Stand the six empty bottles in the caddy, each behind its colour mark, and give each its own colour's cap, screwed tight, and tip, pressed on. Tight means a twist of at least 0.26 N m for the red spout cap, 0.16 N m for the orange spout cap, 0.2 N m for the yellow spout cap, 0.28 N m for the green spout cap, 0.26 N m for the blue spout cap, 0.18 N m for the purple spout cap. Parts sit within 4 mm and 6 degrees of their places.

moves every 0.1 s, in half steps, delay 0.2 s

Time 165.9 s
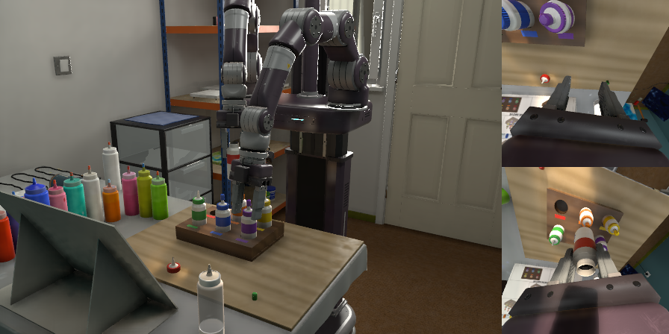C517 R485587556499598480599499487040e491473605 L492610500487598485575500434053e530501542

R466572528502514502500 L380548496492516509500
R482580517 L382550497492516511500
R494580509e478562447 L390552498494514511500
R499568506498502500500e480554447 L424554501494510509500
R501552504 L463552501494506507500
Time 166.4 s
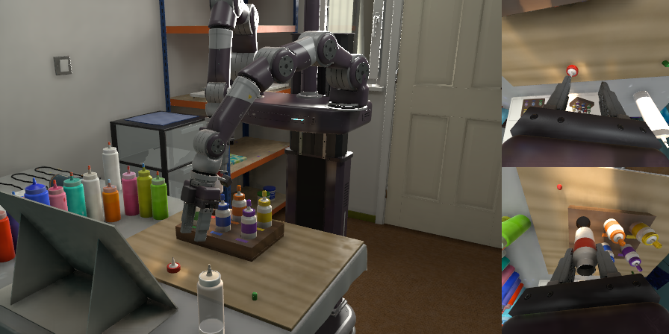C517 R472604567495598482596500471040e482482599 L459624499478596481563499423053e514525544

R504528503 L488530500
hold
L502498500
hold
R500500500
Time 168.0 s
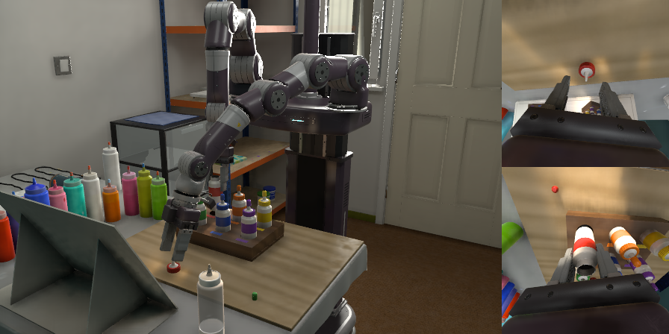C517 R472617567495598482596499471040e479492590 L449636499472594480559500420056e511544546

R502524500 L502530500500500500487
R502534502 L502514502
R502532502 L502502502498500502480
R502524502
R502514502
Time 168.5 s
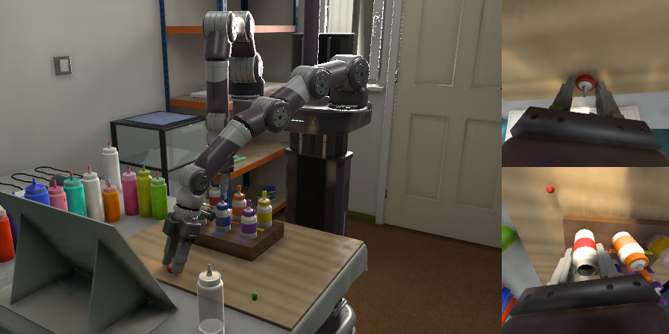C517 R472625567495598482596500471040e479499587 L449644499473594480559500420032e513555546

hold
hold
R502498500
hold
hold
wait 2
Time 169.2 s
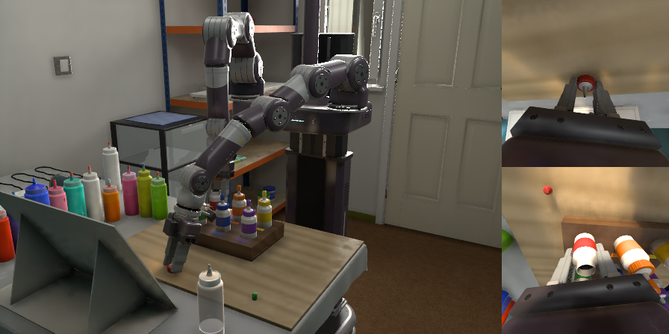C517 R472628567495598482596500471040e478502585 L449644499473594479559500420032e513555547

hold
R502498498 L502496502
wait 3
R502500500500498500516
hold
R502498502
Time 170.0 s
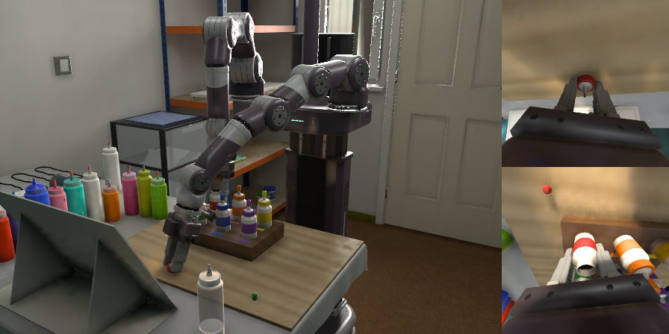C517 R472628566495598482596500471042e478502585 L449644499473594479559500420032e512554547

hold
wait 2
R500504500474502507504 L504468503
R496506497450500514500 L503436505
R496502499442490517500 L507408518
R500502502442480513500 L512396533502502498500
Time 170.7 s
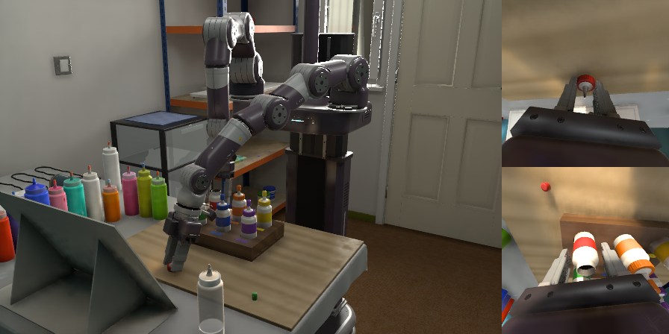C517 R472628566493597475596499471060e478504586 L449642499472594479559500420032e512551546

R502500502445470509500 L520398555502506498500
R506498501448462506500 L525414577502510498500
R508498502451460502500 L532434594502512498500
R507496504455464499500 L536450605503514496500
R507496506470478498500 L537458609501516496500
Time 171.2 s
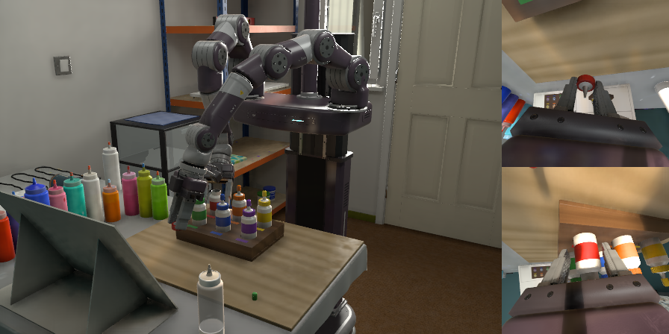C517 R472629565495571430600500492060e467521592 L452617510470593480556500417032e513517551

L539462612500518498500
L541464610502520498500
L541464610502520498500
L537464611502522498500
R500498500 L535468609502522498500
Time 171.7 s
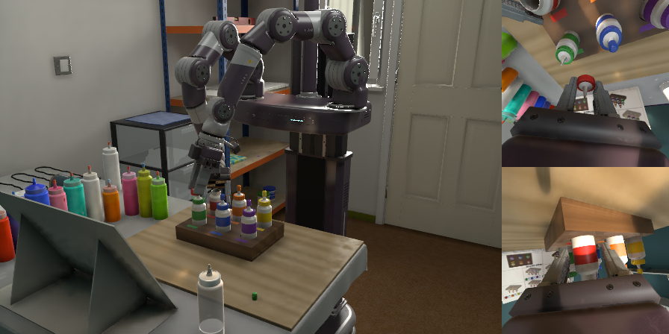C517 R472629566508555417600500509060e456532601 L462605539469594484543499410032e519496566

L533494598502520498500
L527522579502518498500
L515542548e475518513
L508548522500504500500
L502530509
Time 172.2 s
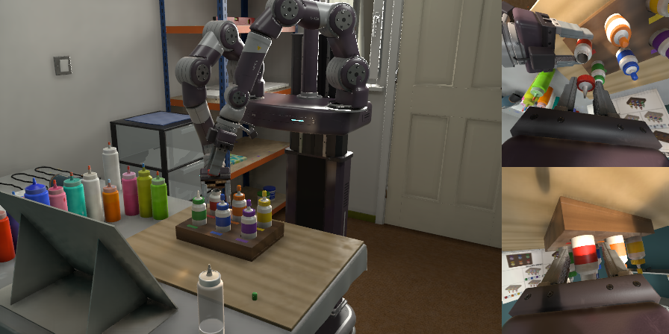C517 R472629566508555417600500509060e455532601 L470602564467594491525500403032e523488578

L503510505
hold
hold
L504516501
L504532499
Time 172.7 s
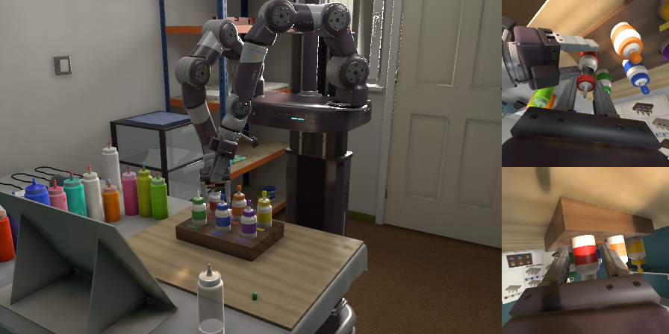C517 R472629566508555417600500509060e455532601 L471609567467594492523500403032e519492579

L502532498
L504522501
L504516501
L502512500
L506510501
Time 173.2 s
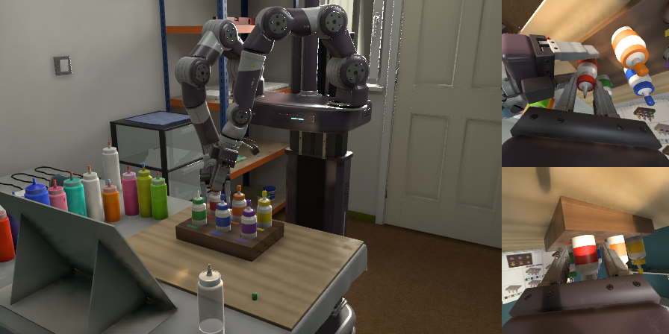C517 R472629566508555417600500509060e456532601 L471615567467594492524500403032e516497578

hold
hold
L504492503
L505476503
L502464500
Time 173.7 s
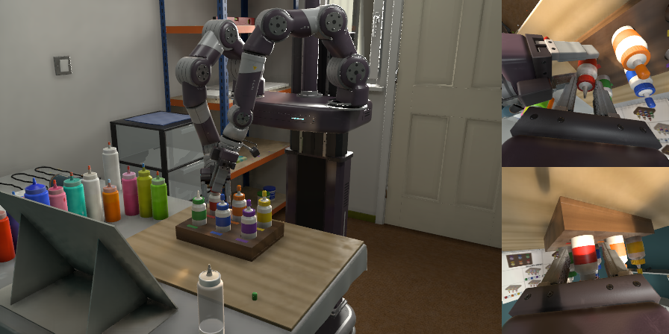C517 R472629566508555417600500509060e456532601 L471616567465593491524499403032e516498578

L502464500
L502476502
hold
hold
hold
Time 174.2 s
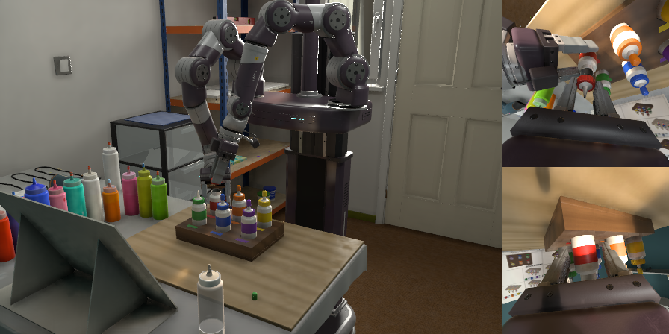C517 R472629566508555417600500509060e455532601 L471609567467594492524500403032e519492579

hold
hold
L502516500
L500532498
L498530498
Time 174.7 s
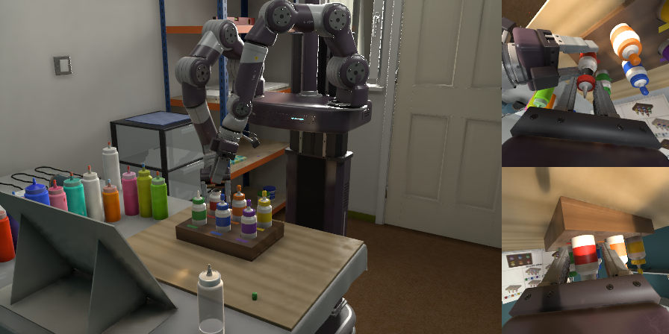C517 R472629566508555417600500509060e455532601 L471609567467594492524500403032e519492579

L500522500
L502516500
L504512501
L504506501
hold
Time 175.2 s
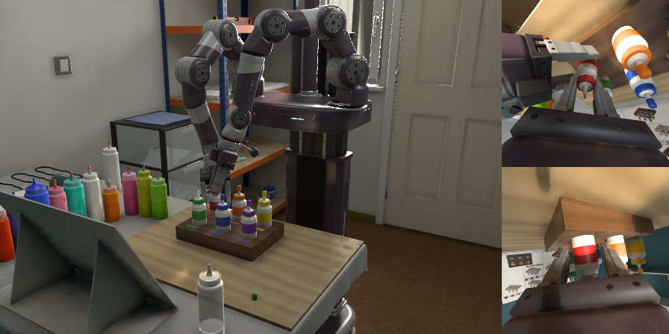C517 R472629566508555417600500509060e456532601 L471617566467594492524500403032e516498578

hold
L502502500500500500518
hold
hold
hold
L504498501500496498497
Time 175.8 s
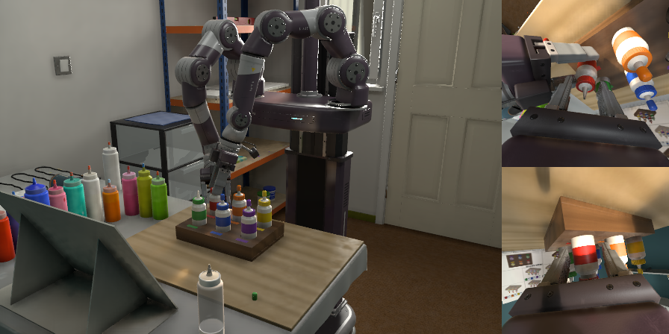C517 R472629566508555417600500509060e456532601 L471618566467594492524500403050e515499577

L504498501503492495500
L502498500506490493500
L504498501506490493500
L504498501506490493500
L502498500504488493500
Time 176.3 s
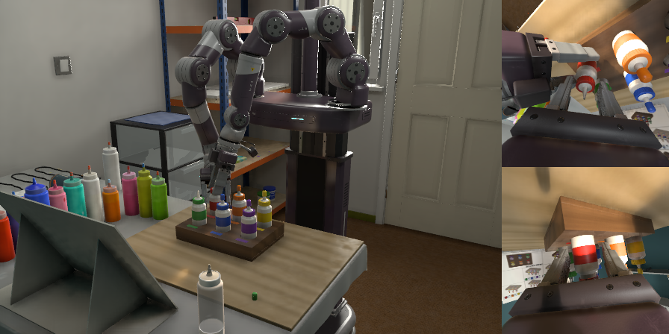C517 R472629566508555417600500509060e456532601 L471618566470595492528501404047e515499577

L502498502504488491500
L500498502504490491500
L502498502504490493500
L505500505506490493500
L507500506506488493500
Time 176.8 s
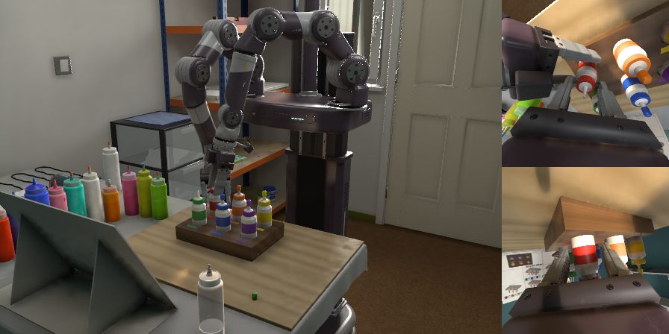C517 R472629566508555417600500509060e456532601 L471617566479598495538503408047e511497576

L506500501507476485503
L507498497510454471500
L507498497510430471495
L504498501507410487500
L504500503500400498500
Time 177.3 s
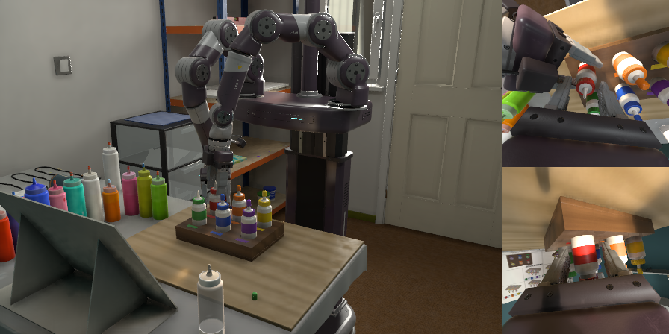C517 R472629566508555417600500509060e456532601 L472618567494600498559502419050e508499576

L504500501500396500500
L502498500500396500500
L502498500500396500500
L502500500498394500503
L502500500498394502500
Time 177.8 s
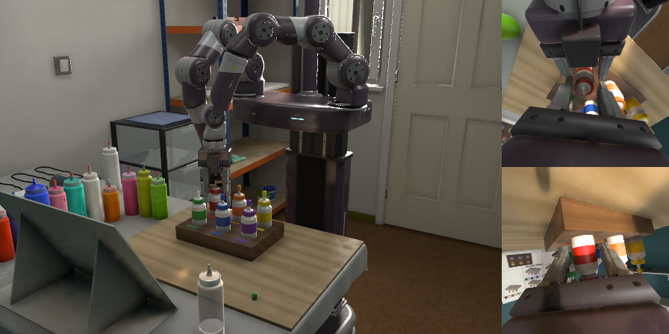C517 R472629566508555417600500509060e456532601 L473618567500600500600500498046e507501575

L502498500498396502496
L502498500500396500500
L502498500500396500495
L502500500498396500500
L502500500498420500500
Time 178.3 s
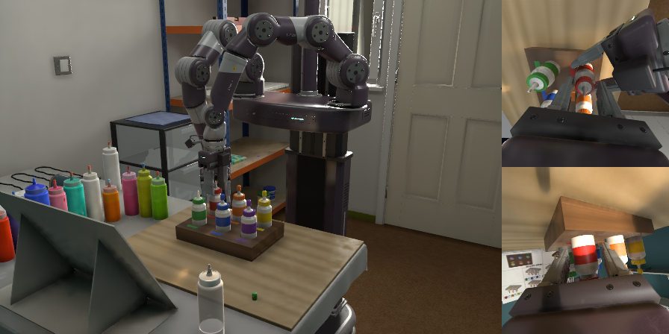C517 R472629566508555417600500509060e456532601 L472618567500600500555500583045e507501575

L502498500500462502500
hold
L504498501
hold
hold
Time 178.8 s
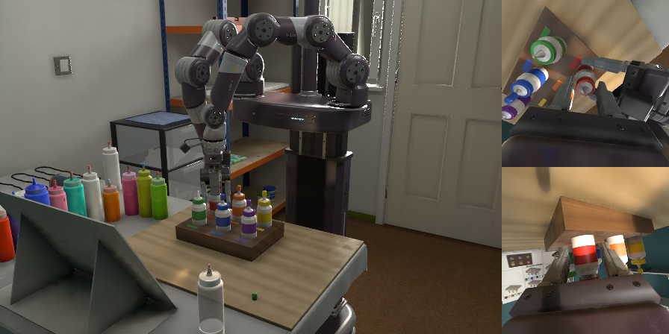C517 R472629566508555417600500509060e455532601 L472618567500600500502500600044e507501575

R502500500 L500498500
R500500498 L500498500500500500478
hold
hold
hold
hold
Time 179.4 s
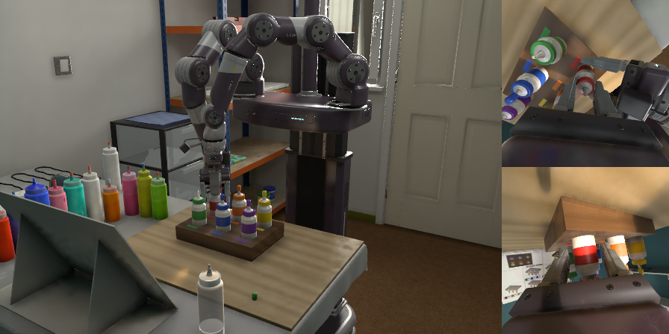C517 R472629566508555417600500509060e455532601 L472618567500600500502500600033e507501575

L502500502
R504498501500500500469 L502502502500526500500
L502502500500574500500
L504502501502606500500
L502502500502616500500
L502502500502618500500
L502502500502618500500
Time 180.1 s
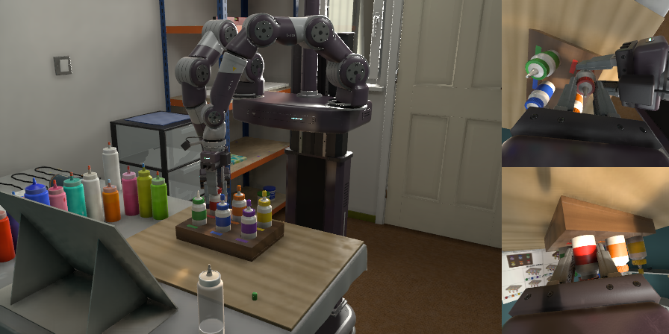C517 R472629566508555417600500509041e456532601 L472618567500600500547500588033e507501575

L504502501502618500500
L504502503502618500500
L504502503502618498500
L504502501502618498500
L504502501502618500500
